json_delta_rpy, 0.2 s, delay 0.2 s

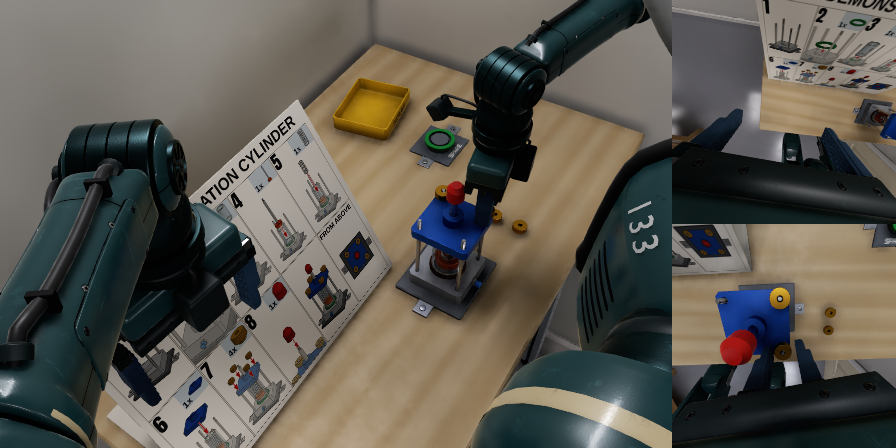R 333 -164 146, 0 0 -100, 27 -96 0, 31. L 384 262 316, 0 0 -100, 0 -100 0, 110. Base. Camera 88 381 794, 46 -47 -76, -76 -64 -6

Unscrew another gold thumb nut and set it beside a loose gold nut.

{"right": {"position": {"x": 0.0, "y": 0.1, "z": 0.7}, "rotation": {"roll": -0.3, "pitch": -0.1, "yaw": 25.0}, "grip": 0.00}}
